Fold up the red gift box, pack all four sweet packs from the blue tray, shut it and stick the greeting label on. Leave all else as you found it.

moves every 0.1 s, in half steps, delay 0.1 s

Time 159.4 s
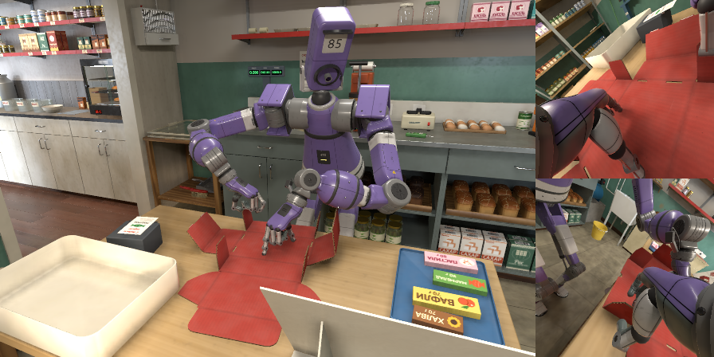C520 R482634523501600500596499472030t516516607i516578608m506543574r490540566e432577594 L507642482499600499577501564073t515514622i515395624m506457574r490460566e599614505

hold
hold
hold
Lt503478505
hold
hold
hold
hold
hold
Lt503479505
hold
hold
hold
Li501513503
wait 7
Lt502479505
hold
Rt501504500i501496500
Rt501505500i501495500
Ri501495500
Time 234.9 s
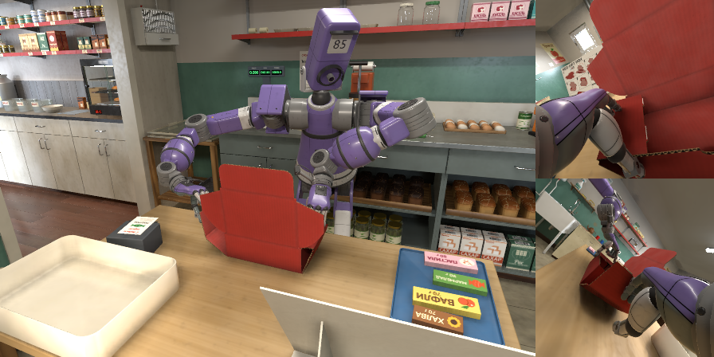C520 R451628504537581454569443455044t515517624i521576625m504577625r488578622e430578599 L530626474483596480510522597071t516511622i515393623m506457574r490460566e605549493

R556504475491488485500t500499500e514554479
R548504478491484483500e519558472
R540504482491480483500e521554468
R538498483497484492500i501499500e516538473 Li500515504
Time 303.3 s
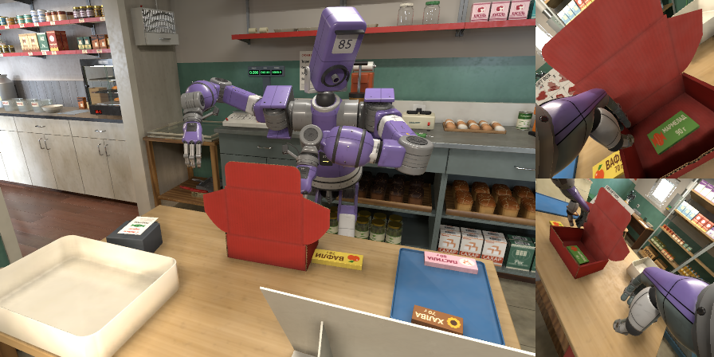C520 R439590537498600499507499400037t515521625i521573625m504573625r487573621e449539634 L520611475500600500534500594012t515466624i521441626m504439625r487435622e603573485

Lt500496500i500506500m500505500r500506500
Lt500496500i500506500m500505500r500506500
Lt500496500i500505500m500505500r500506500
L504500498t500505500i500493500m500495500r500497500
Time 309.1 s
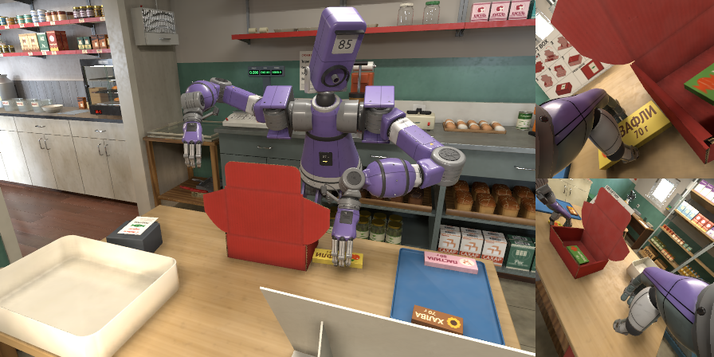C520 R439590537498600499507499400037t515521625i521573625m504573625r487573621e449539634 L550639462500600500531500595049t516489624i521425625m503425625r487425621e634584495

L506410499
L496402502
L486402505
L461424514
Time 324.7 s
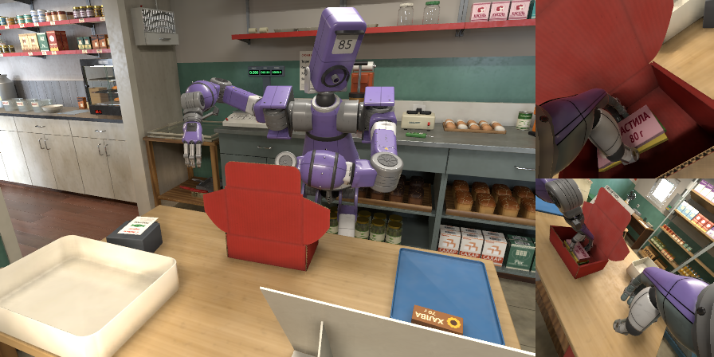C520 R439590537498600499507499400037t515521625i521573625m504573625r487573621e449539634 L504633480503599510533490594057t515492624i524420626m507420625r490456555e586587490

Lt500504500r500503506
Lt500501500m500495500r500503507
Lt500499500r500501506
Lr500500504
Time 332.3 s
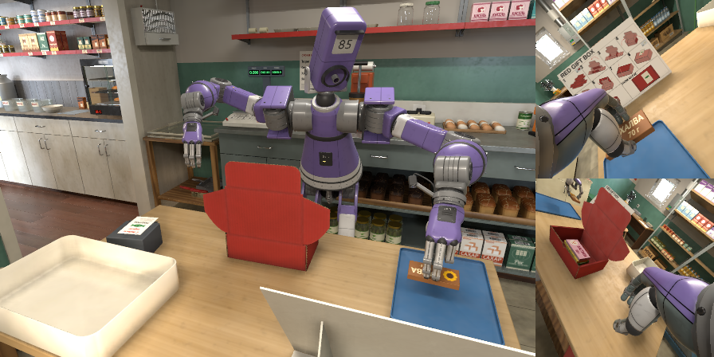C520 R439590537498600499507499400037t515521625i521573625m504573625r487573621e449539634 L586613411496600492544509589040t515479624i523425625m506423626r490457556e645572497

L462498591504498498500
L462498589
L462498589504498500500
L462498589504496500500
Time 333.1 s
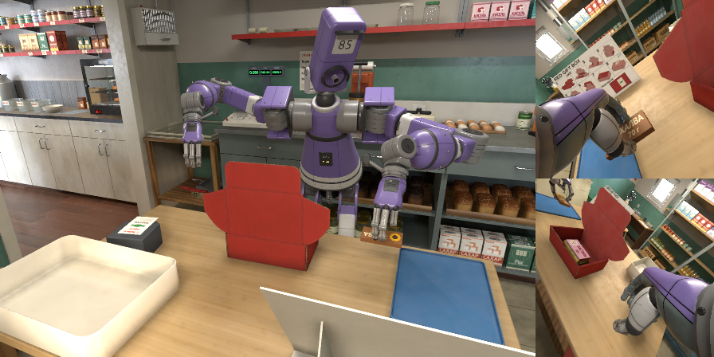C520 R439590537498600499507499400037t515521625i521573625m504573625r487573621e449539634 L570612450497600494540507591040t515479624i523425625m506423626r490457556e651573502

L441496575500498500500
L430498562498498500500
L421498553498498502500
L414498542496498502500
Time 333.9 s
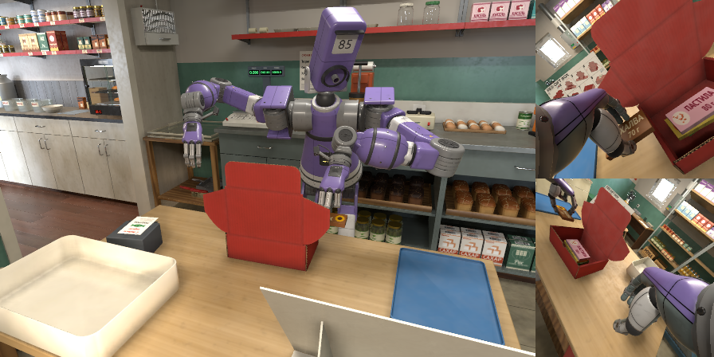C520 R439590537498600499507499400037t515521625i521573625m504573625r487573621e449539634 L537610472496599489538512592040t515479624i523425625m506423626r490457556e619578488

L409496530494498503500e397506487
L409496530494498503500e400502493
L411500528494498501500
L419512527494500501500
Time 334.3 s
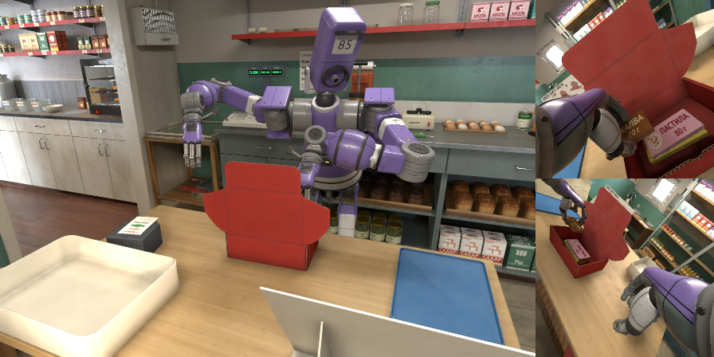C520 R439590537498600499507499400037t515521625i521573625m504573625r487573621e449539634 L517609478494599484536516592040t515479624i523425625m506423626r490457556e597579486

L434528522494500503500t502489498m499507498
L463546513
L488558503e493524509
L498554500
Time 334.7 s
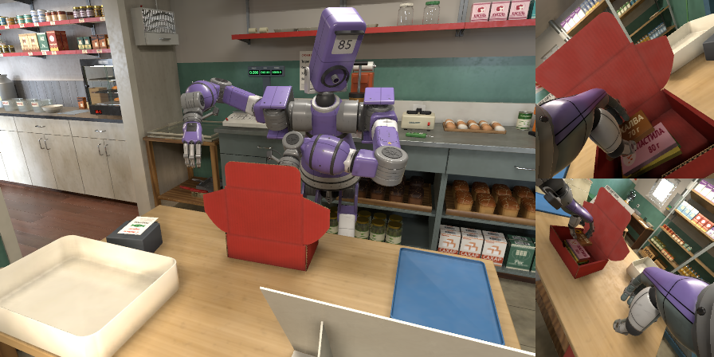C520 R439590537498600499507499400037t515521625i521573625m504573625r487573621e449539634 L505617482494598481535520591040t516479624i523425625m506423625r490457556e588584488

L500544500500500500500
L502534500
L500526500
L500514500
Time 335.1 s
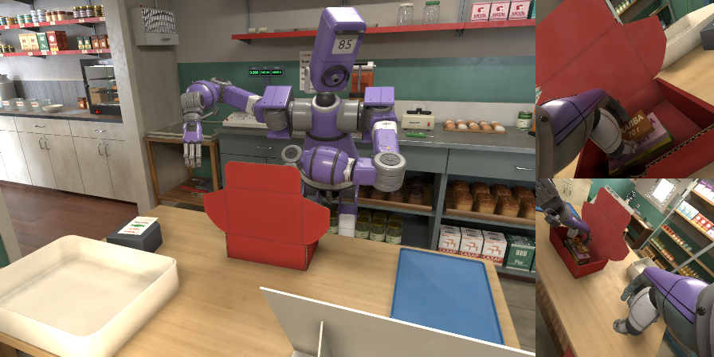C520 R439590537498600499507499400037t515521625i521573625m504573625r487573621e449539634 L505626482494598481535520592040t516479624i523425625m506423625r490457556e589588490

hold
hold
L500504500
L500508500
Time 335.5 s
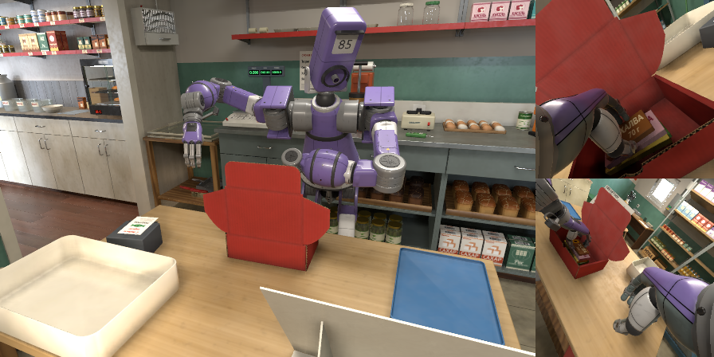C520 R439590537498600499507499400037t515521625i521573625m504573625r487573621e449539634 L505628482494598481535520591040t516479624i523425625m506423625r490457556e589588490

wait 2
Lt500492499i500505500m500505499
Lt500497500i500502500m500502500
Lt500501500i500499500m500499500
Lt500501500i500498500
Lt500502500i500498500m500498500
Lt500503500i500497500m500497500
Lt500507500i500494500m500494500r500501502
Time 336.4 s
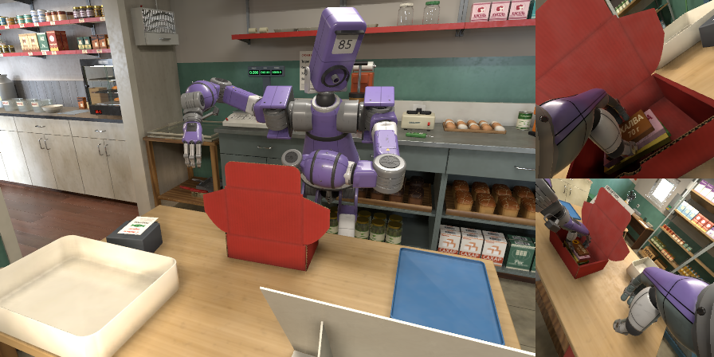C520 R439590537498600499507499400037t515521625i521573625m504573625r487573621e449539634 L505628482494598481535520591044t516481624i523423626m506422625r490457556e589589490

Lt500510500i500489500m500492500r500501505
Li500493500m500496500r500503506
Lt499504500i500497500r500502506
Lr500501505
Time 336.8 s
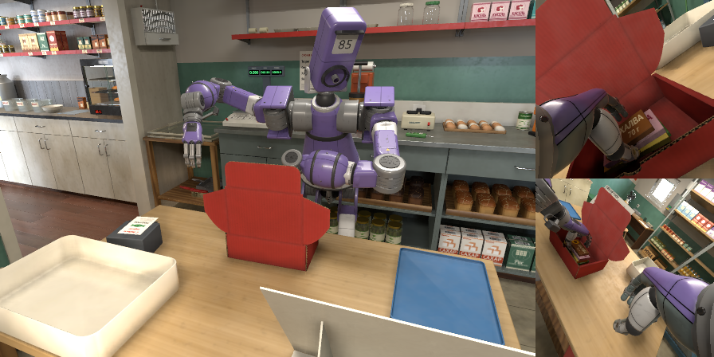C520 R439590537498600499507499400037t515521625i521573625m504573625r487573621e449539634 L505628482494598481535520592062t516491625i523414626m506415625r490459561e589589490

Li501501500
L502496500r500500502
L502472498508498497500m501500500
L507444495519498494500e499462486
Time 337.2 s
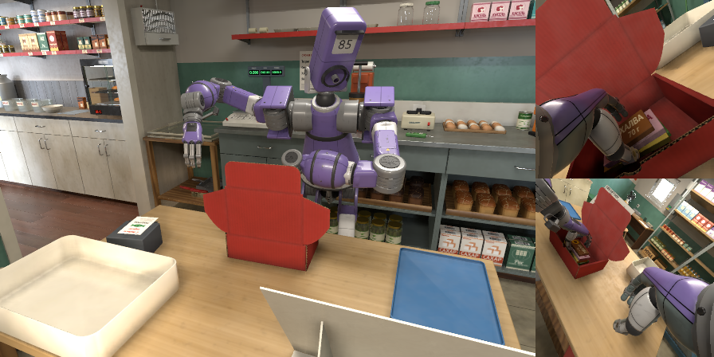C520 R439590537498600499507499400037t515521625i521573625m504573625r487573621e449539634 L505628482494598482535519592062t515491625i524415626m506415626r490460565e589588490

L523422494525500492500
L545410494525504492500
L578418501517510493500
L604436507506516497500
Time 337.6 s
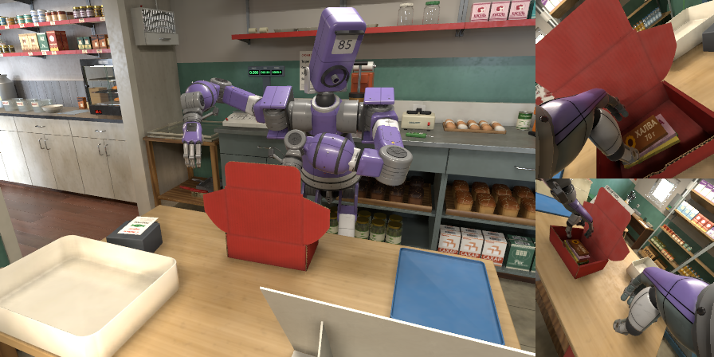C520 R439590537498600499507499400037t515521625i521573625m504573625r487573621e449539634 L512611481499600498537502593061t515491625i524415626m507415626r490460566e596578486

L616444509502520498500e619472497
L620444509502522498500e628470508
L618446509500520498500e631470518
L612450510500518500500
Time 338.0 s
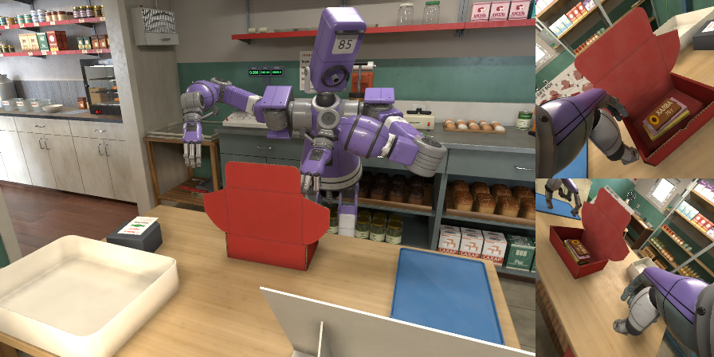C520 R439590537498600499507499400037t515521625i521573625m504573625r487573621e449539634 L537598483499600500550500586061t515491625i524415626m507415626r490460566e623573487

L592458508502516500500
L568470506502512498500
L536486503
L512496501
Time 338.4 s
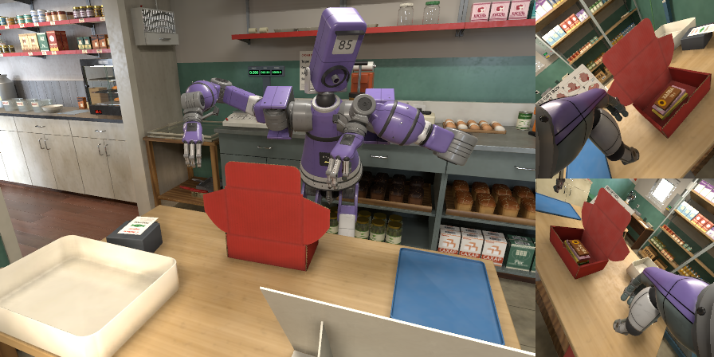C520 R439590537498600499507499400037t515521625i521573625m504573625r487573621e449540634 L554590485499600500559501581061t515491625i524415626m507415626r490460566e639569493

hold
L500500498
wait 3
L500500498
hold
hold
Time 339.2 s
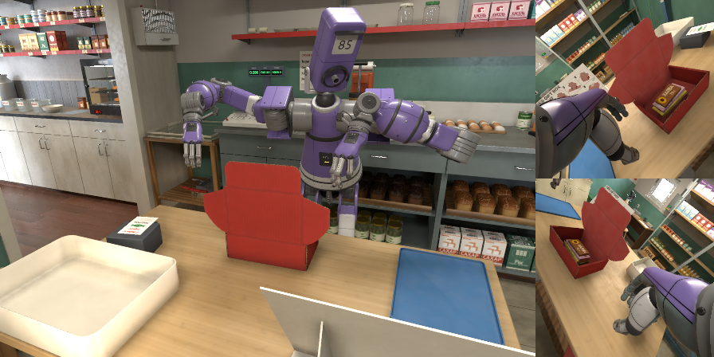C520 R439590537498600499507499400037t515521625i521573625m504573625r487573621e449540634 L555590485500600500559500581061t515491625i524415626m507415626r490460566e640569494

hold
B498498500
B493493498
B485486496
B478479494
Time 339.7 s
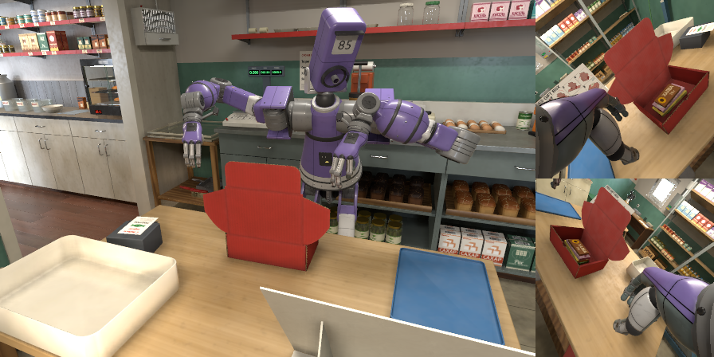C520 R438590539498600500507500400037t515521625i521573625m504573625r487573621e448540638 L554590487500600501559500581061t515491625i524415626m507415626r490460566e637569497

B472473493
B467469492
B465467491
B465467491
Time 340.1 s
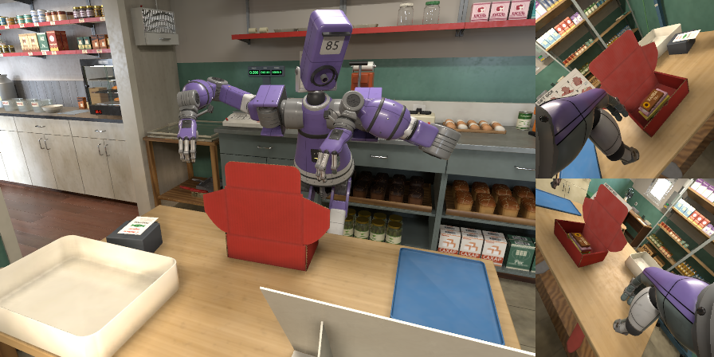C520 R428590558498600499504500400037t515521625i521573625m504573625r487573621e440540658 L543590503500600500561500579061t515491625i524415626m507415626r490460566e626569511

B467469492
B471473493
B476478494
B483484495
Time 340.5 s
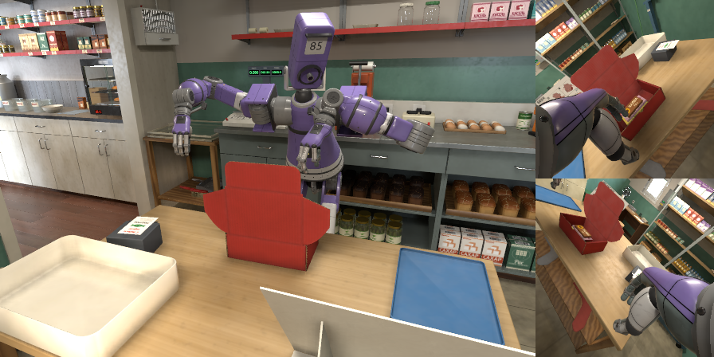C520 R419590578498600499502499400037t515521625i521573625m504573625r487573621e434540676 L533590520500600500563500578061t515491625i524415626m507415626r490460566e617569526

B491491497
hold
hold
hold
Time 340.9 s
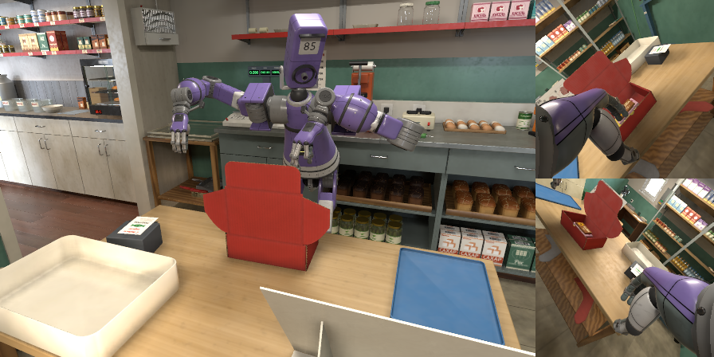C520 R417590584498600499501499400037t515521625i521573625m504573625r487573621e433540680 L530590525500600500563500577061t515491625i524415626m507415626r490460566e615569528

hold
hold
hold
hold
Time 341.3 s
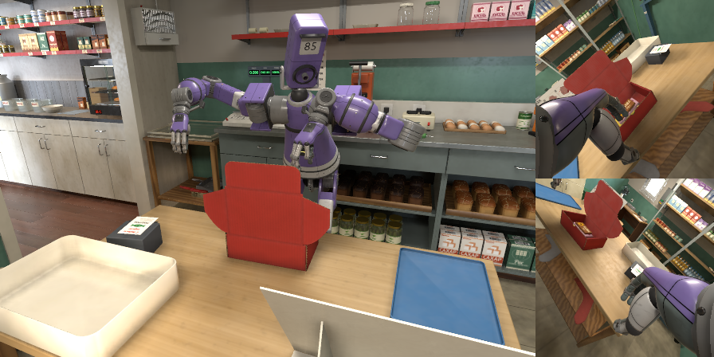C520 R417590583498600499501499400037t515521625i521573625m504573625r487573621e433540679 L530590524500600500563500577061t515491625i524415626m507415626r490460566e615569528

hold
Lt500502500i499497500m500499500r500500501
Lt500508501i499491501m499494501r500501512
Lt500515500i498488500m498487500r499493536
Lt500517498i498484498m498482499r497459553
Lt500512498m498485499r498441541
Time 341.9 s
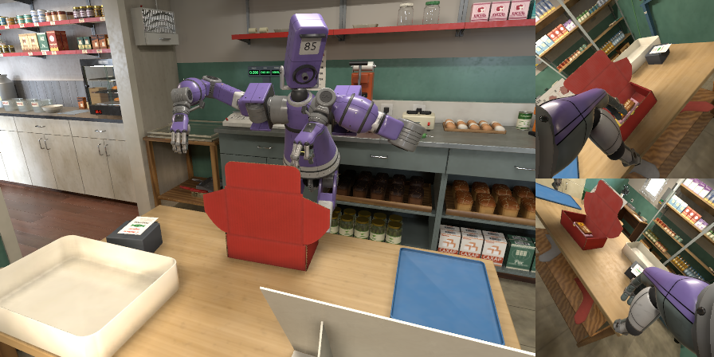C520 R417590583498600499501499400037t515521625i521573625m504573625r487573621e433540679 L530590524500600500563500577083t515503625i522404626m505405626r489459593e615569528

Lr499448517
Lr500471500
Lr500486498
R502500498 Lt500498501i500502501m500502500r500499499
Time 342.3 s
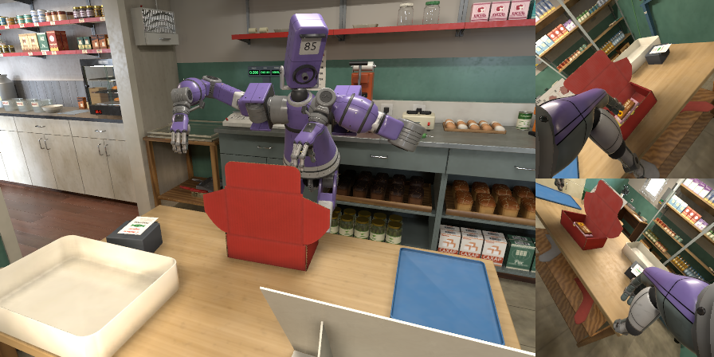C520 R417590583498600499501499400037t515521625i521573625m504573625r487573621e433540679 L530590524500600500563500577096t515512623i521394624m504394625r488398622e615569528

R511504485498494500500 L495492489498498500500t500493501i500507501m500508500r500508499
R523510466494488501500 L488484479498496502500t500489501i500511501m500512500r500511500
R535514449492484503500 L479478466498494502500t500487501i500513500m500512500r500511500
R544516438490480503500 L474472457496492502500i500511500m500512500r500512500
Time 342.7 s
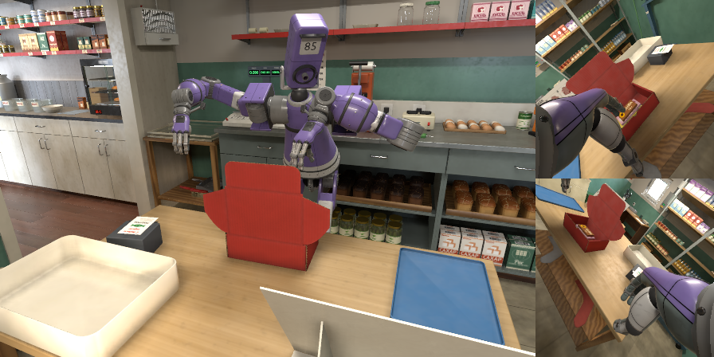C520 R420591578498600496507497400037t515521625i521573625m504573625r487573621e429542676 L528588521499600499562501579085t514504624i521404626m504404625r488405622e612568527

R548518432490478503500 L472468453494490503500i500511500m500512500r500511500
R551518430488478503500 L472466451494488503500t500497498i500512500m500512500r500512500
R551518430488478501500 L472466451494488503500t500492499i500512500m500512500r500512500
R549518430488478501500 L470466451494490503500t500490500i500512500m500512500r500512500
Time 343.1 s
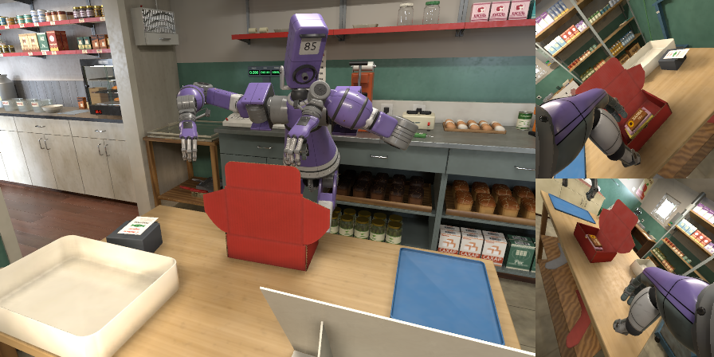C520 R431595563497599488523489403037t515521625i521573625m504573625r487573621e421549664 L522581511498600496555505583060t515495624i521420626m504419625r488420622e604565524

R548520432488478503500 L470466451494490503500t500488500i500505500m500510500r500505500
R548518432488478503500 L470466451494490503500t500489500i500506500m500505500r500504500
R551518430488478503500 L472466451494490503500t500489500m500503500
R548518432488478503500 L472468451494490503500t500498500i500504500m500502500r500502500e468478493
